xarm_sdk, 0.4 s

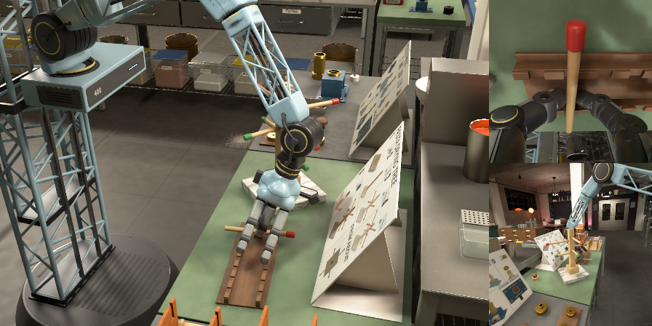R 700 -217 33, -33 -12 -94, 13 -99 8, 8, tips 0 -16 176, 30 121 161, 0 15 179, -30 124 157. Camera 1030 -1271 872, -29 81 -50, 95 32 -2
arm.set_servo_cartesian([699.7, -217.3, 33.1, 174.9, 20.0, 5.6])
arm.set_gripper_position(47)
arm.move_thumb(0.0, -16.4, 176.0)
arm.move_index(30.3, 120.7, 160.5)
arm.move_middle(0.0, 15.4, 178.5)
arm.move_ring(-30.3, 124.3, 157.3)

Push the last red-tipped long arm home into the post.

arm.set_servo_cartesian([695.1, -215.5, 58.4, 174.9, 17.2, 3.6])
arm.set_gripper_position(0)
arm.move_thumb(0.0, 6.4, 164.7)
arm.move_index(30.3, 113.3, 165.9)
arm.move_middle(0.0, -19.9, 159.0)
arm.move_ring(-30.3, 117.3, 163.3)
